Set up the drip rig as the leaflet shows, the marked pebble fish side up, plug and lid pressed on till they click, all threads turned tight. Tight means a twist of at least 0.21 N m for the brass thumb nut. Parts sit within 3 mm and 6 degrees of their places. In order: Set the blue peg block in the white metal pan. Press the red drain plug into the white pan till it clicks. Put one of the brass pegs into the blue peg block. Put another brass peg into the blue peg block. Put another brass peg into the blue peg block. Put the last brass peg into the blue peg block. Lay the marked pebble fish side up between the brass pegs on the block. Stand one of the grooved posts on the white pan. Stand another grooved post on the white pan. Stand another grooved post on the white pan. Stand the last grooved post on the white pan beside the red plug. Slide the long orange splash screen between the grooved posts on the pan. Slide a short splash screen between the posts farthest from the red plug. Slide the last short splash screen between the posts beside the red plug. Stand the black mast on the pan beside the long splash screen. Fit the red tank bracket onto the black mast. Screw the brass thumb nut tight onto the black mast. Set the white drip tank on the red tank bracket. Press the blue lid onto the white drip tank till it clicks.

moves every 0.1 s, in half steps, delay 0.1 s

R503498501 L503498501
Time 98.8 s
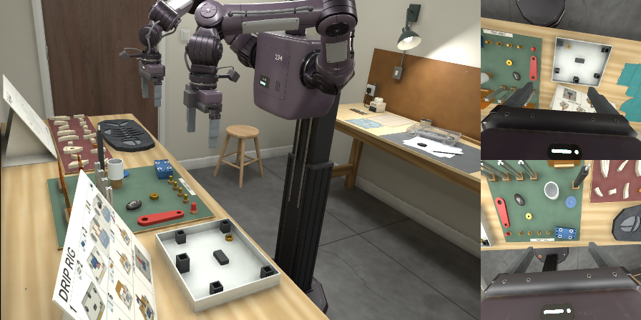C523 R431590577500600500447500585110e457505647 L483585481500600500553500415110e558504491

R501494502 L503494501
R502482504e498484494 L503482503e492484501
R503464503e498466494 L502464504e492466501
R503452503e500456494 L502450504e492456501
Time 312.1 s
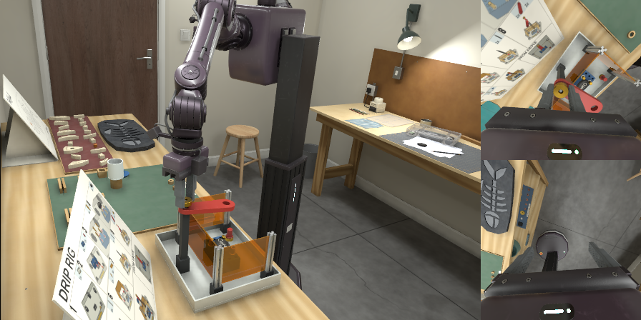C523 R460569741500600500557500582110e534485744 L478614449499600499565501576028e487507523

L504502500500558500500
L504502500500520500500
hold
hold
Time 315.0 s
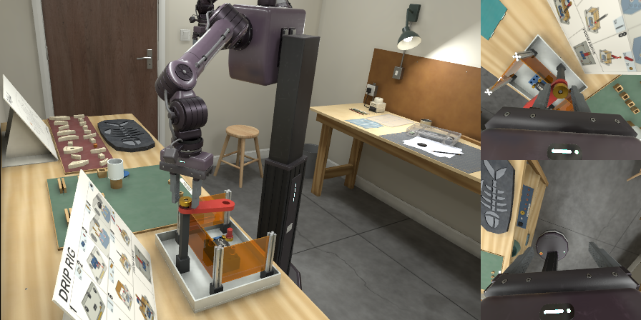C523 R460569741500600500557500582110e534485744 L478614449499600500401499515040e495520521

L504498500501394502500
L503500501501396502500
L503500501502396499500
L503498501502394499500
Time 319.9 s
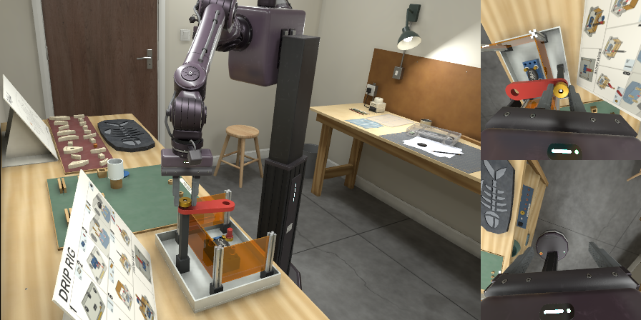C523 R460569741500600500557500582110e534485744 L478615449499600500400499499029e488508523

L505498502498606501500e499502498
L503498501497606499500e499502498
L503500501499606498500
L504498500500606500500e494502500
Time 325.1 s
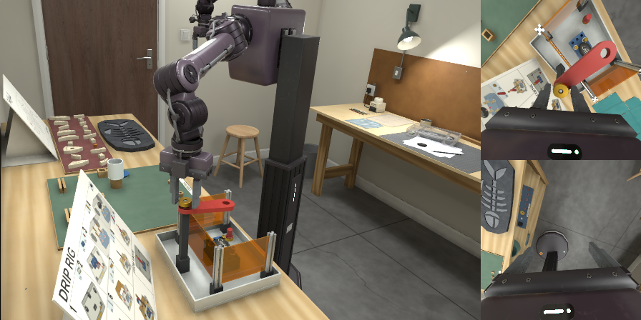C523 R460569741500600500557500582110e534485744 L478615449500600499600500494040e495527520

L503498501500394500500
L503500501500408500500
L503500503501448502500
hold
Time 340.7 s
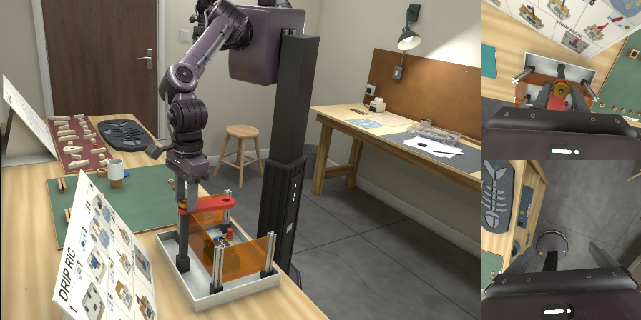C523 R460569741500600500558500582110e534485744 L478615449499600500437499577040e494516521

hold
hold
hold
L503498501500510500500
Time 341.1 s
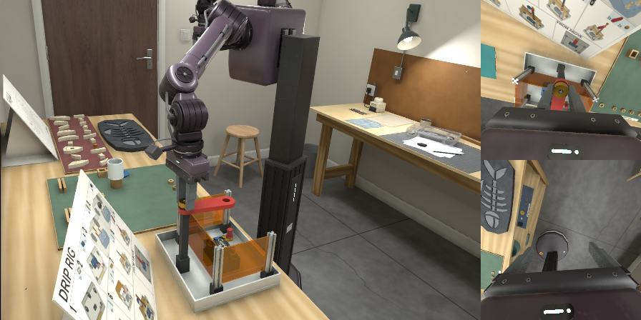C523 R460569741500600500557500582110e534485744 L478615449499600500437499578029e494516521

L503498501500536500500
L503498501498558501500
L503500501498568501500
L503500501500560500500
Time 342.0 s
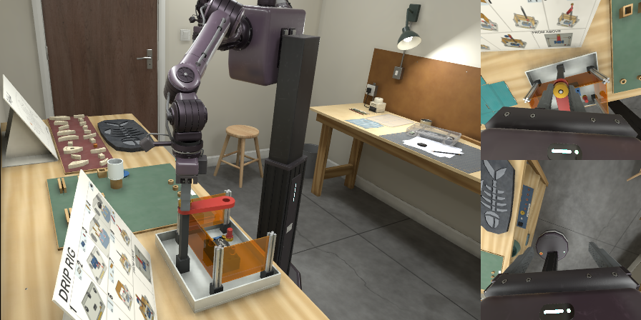C523 R460569741500600500557500582110e534485744 L478616449499600500485500599029e492512522

L503498501500522500500
L503498501500526500500
L503498501500528500500e500502500
L504498500500528500500
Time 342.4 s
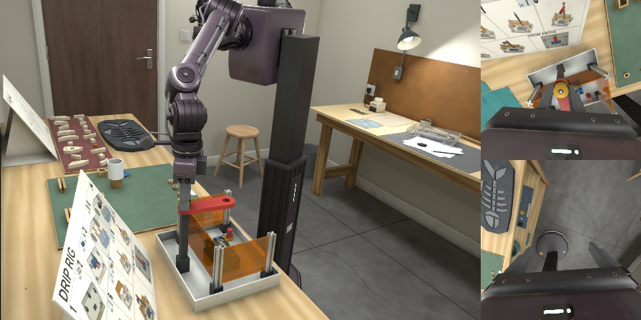C523 R460569741500600500557500582110e534485744 L478616449500600500501500600029e492512522

L504498500500528500500
L505498502500528500500
L505498502500528500500
L503498503500520500500
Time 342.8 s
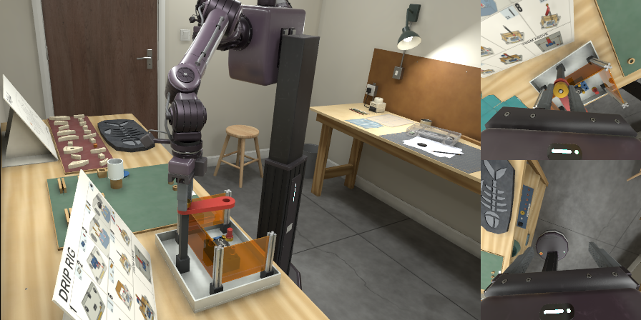C523 R460569741500600500558500582110e534485744 L478616449500600500522500598029e491511522

L503498501500514500500
L503498501500512500500
L503498503500510500500
L503498503500510500500
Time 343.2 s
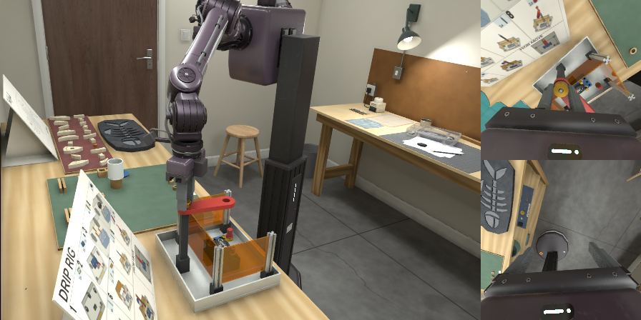C523 R460569741500600500557500582110e534485744 L478616449500600500531500595028e491511522

L503498503500510500500
L503498503500512500500
L503498503500512500500
L503498503500512500500
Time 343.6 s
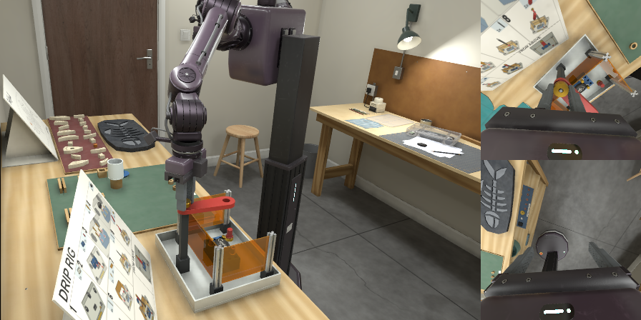C523 R460569741500600500557500582110e534485744 L478616449500600500537500593028e490510522

L502498504500512500500
L502498504500512500500
L503498501500500500500
hold
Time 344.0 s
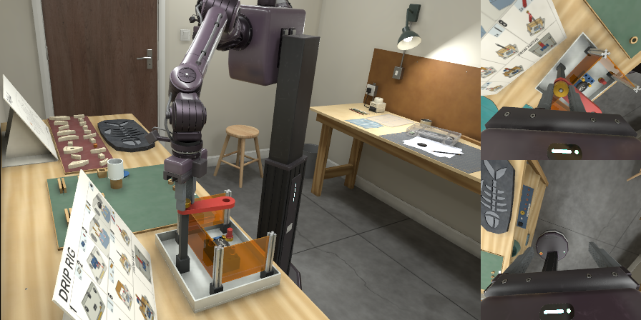C523 R460569741500600500557500582110e534485744 L478616449500600499543501590028e490510522

hold
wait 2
L503498501500500500516
hold
hold
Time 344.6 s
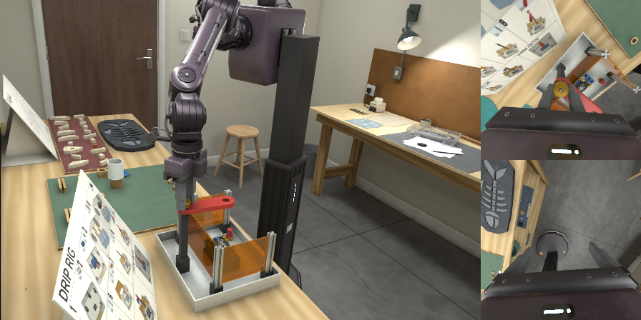C523 R460569741500600500558500582110e534485744 L478616449500600499541501591028e490510522

hold
hold
hold
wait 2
L503498501501468502500
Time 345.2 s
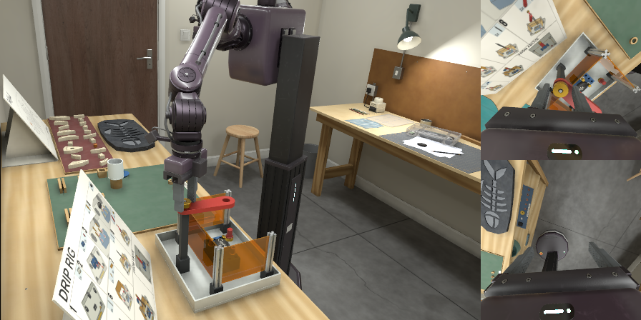C523 R460569741500600500558500582110e534485744 L478615449500600499541501591044e490510522

L503498501501436502500
L504498500500426500500
L504496500498432501500
L502480504498458501500
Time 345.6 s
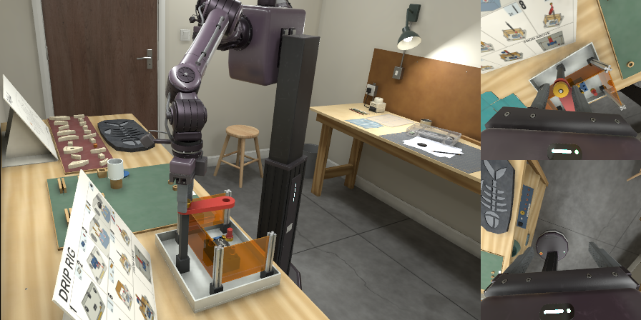C523 R460569741500600500557500582110e534485744 L478615449500600499498501600044e492512522

L498462510500486500524
L487458527500496500500
L472466547500496500500
L457480568500486500500e519462514
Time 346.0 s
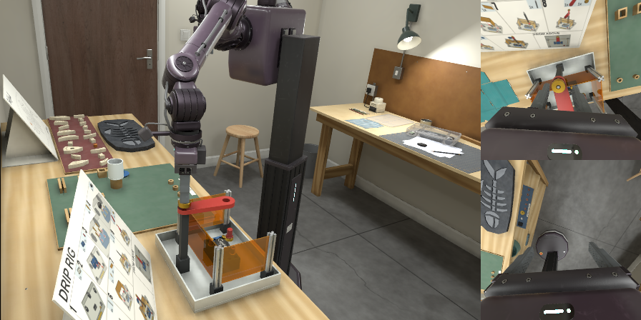C523 R460569741500600500557500582110e534485744 L476608453500600499484501599053e495503525

L445494582502476499500e527474513
L441506588503470501500e525484509
L443514587501466502500e522494506
L443518587500464500500e518504501
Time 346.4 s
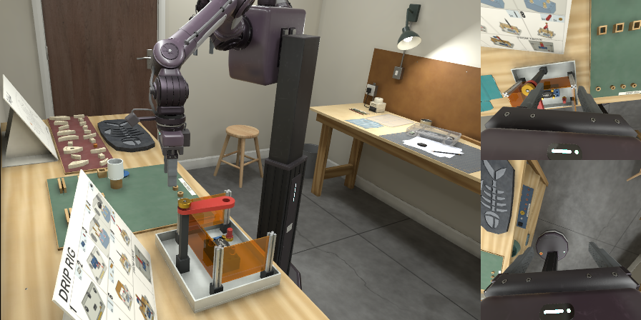C523 R460569741500600500558500582110e534485744 L463608471500600499466501594068e501499527

L443516587500464500500
L443516587501466502500
L443518587503464501500
L443518587503464501500
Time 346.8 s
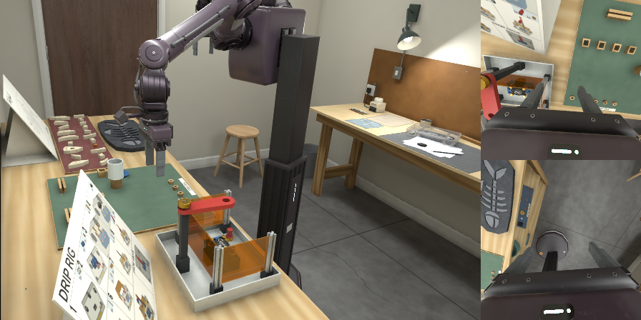C523 R460569741500600500557500582110e534485744 L450612490500600499442501581068e502502526

L443518587500464500500e484530487
L443516587500464500500e477534486
L443516587500464500500e466534486
L443516587500464500500e460534487
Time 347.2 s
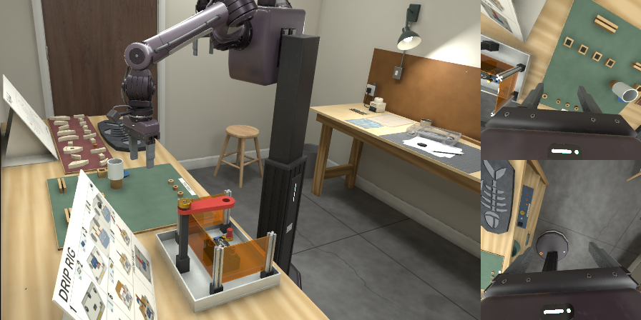C523 R460569741500600500557500582110e534485744 L437616509501600499422501562068e497508523

L441516588501464502500
L443518587501464502500
L443518587500464500500
L443516587500464500500e432538498
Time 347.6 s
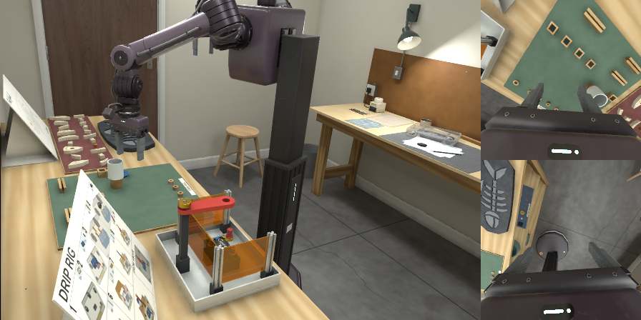C523 R460569741500600500557500582110e534485744 L423620528501600499408501539068e486515521

L445518586501464502500
L446526583501470502500
L450532577500478500500
L460538560500488500500
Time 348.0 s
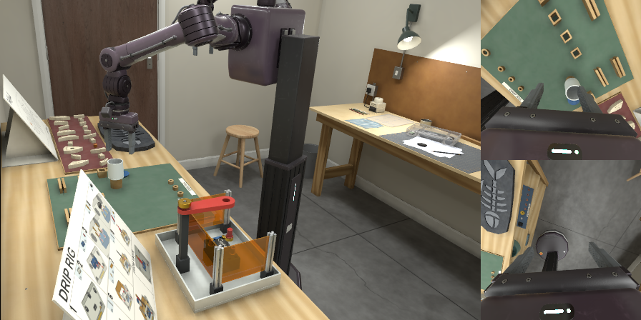C523 R460569741500600500557500582110e535485744 L410626546500600499401500516068e469522523

L474540541
L490534522501498502500
L499522507
L503508501
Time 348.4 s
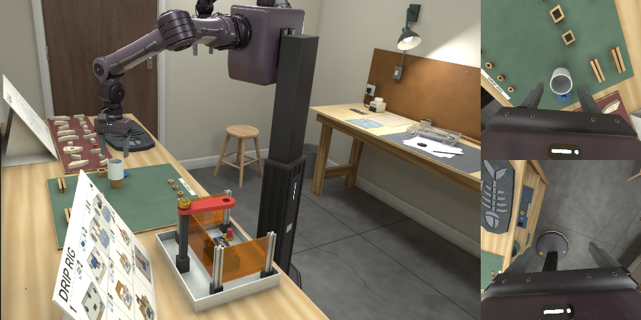C523 R460569741500600500558500582110e535485744 L405634554500600499401501511068e461525526

hold
hold
hold
hold
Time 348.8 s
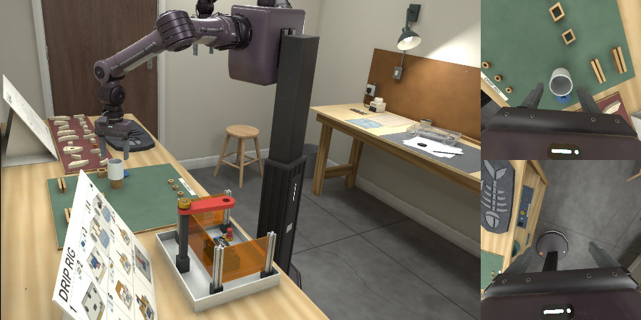C523 R460569741500600500558500582110e535485744 L405635554500600500401500511068e461525526

hold
L503498501
hold
hold
L502518499
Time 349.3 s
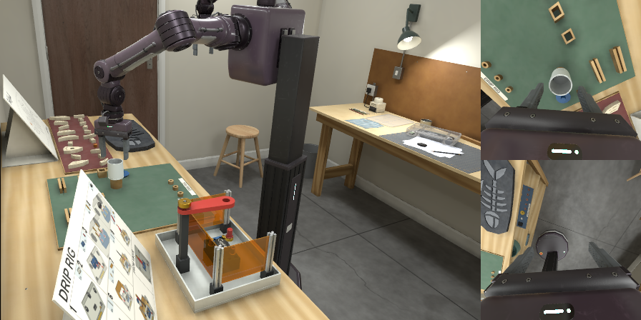C523 R460569741500600500557500582110e535485744 L405635554500600500401500511068e461525526

L502540499
L503554501
L503558501
L502546499
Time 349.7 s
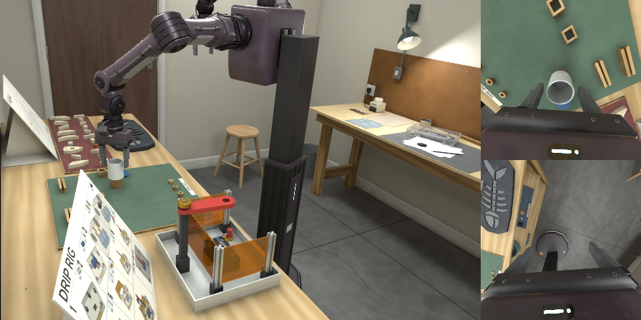C523 R460569741500600500558500582110e535485744 L405646554500600500401500512068e455527529

L502528499
L504512500
hold
hold
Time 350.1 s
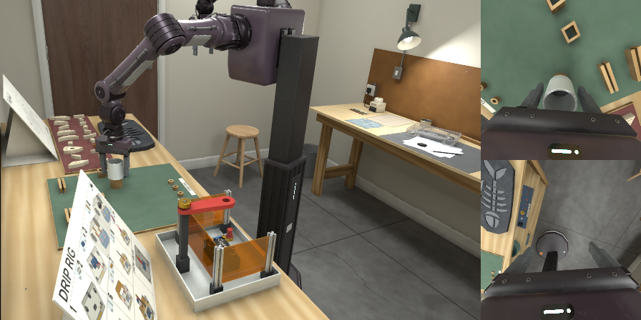C523 R460569741500600500557500582110e535485744 L405650554500600500401500512068e453528530

L503496501500500500477
hold
hold
hold
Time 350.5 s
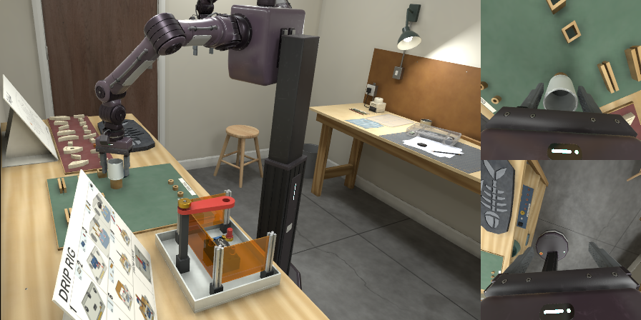C523 R460569741500600500557500582110e535485744 L405650554500600500401500511053e453528530

hold
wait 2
L502498499500500500494
hold
hold
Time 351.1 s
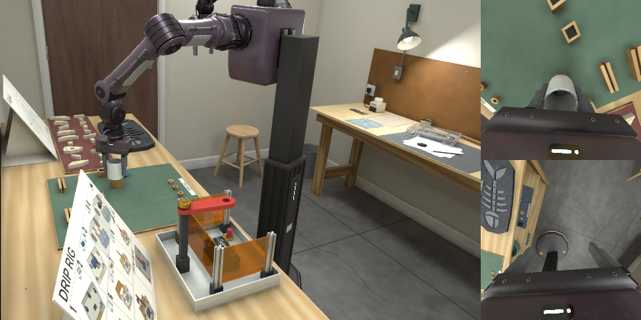C523 R460569741500600500558500582110e535485744 L405650554500600500401500512051e453528530

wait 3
L503480501
L501462502
L503452501499500498500
L504450500e522498486
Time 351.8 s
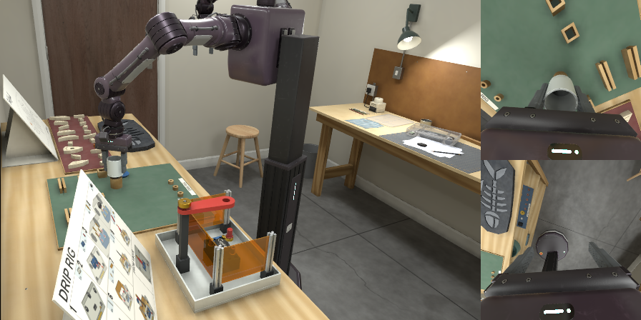C523 R460569741500600500557500582110e535485744 L404645554501600500401501511051e456527528

L515448489
L530450474
L552456452
L568462439
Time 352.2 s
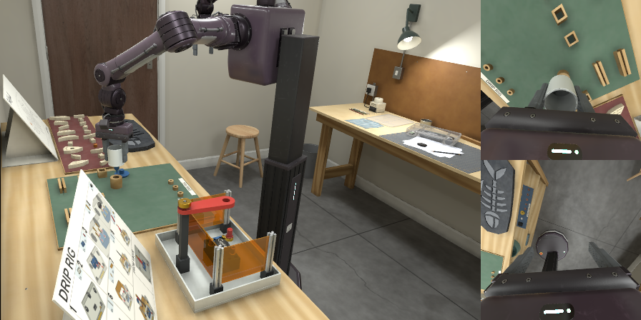C523 R460569741500600500558500582110e535485744 L409634551501600499401501512051e467523524

L575466431
L576468429e584474488
L575470430
L577470431
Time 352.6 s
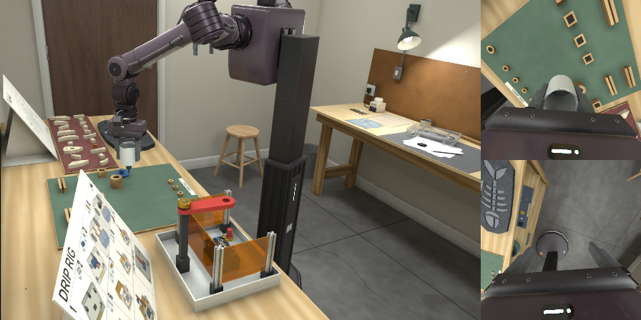C523 R460569741500600500558500582110e535485744 L425627535501600500401501511051e487516521

L577470431
L575470430e575472512
L576470429500498500500
L577470431e555458522
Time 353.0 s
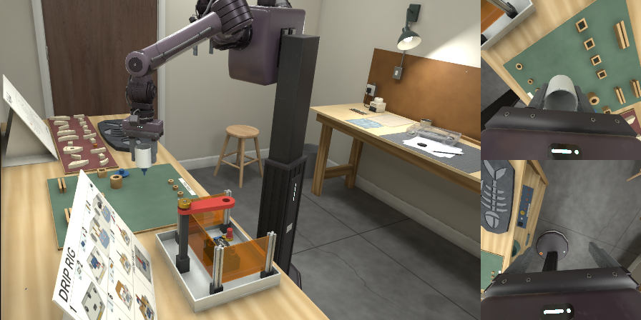C523 R460569741500600500557500582110e534485744 L441621520501600500401501511051e504509524

L571474436e522434527
L560478442e478406535
L560476442e447394544
L567472437e441408545
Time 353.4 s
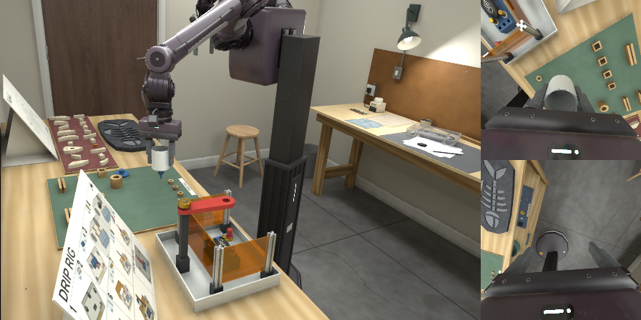C523 R461569741500600500557500582110e534485744 L456616506501600500401501511051e502490532

L573468432e453436537
L578468428e470464526
L580470427499500503500e484482513
L578470428e483492505
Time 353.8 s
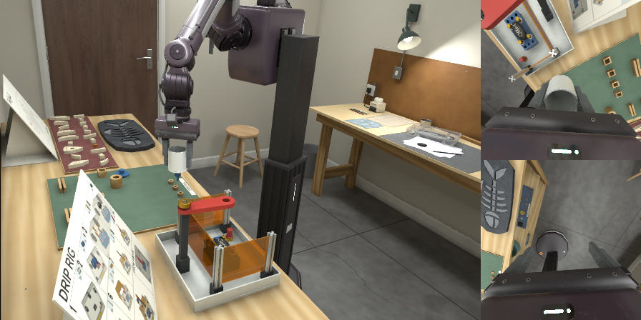C523 R460569741500600500558500582110e534485744 L471609491501600500401501511051e494481538

L576470429e472498501
L575472430e471508493
L575472430e492516486
L573472432
